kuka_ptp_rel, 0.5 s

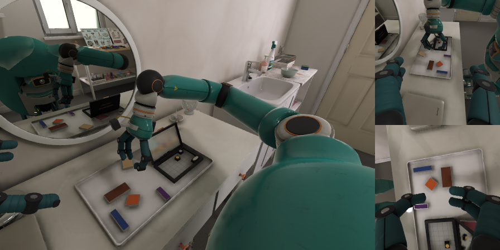R joints 102 59 -49 113 -81 83 -92, 465 -35 899, 0 41 -91, 98 -17 -8, 40, tips 0 -29 130, 12 28 131, -12 28 131. L joints 68 67 11 116 -59 89 -116, 430 169 1055, 7 -84 -54, -100 -3 -8, 126, tips 0 75 145, 12 -74 147, -12 -74 147. Torso joints 341. Base. Camera 125 177 1266, 49 -70 -52, -80 -59 4

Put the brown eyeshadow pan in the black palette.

R: PTP_REL {A1 8.29, A2 -18.52, A3 -14.84, A4 -16.74, A5 -9.09, A6 11.14, A7 -1.55}
R: GRIP(40.5)
L: PTP_REL {A1 -0.18, A2 0.02, A3 0.16, A4 0.10, A5 0.05, A6 0.01, A7 0.00}
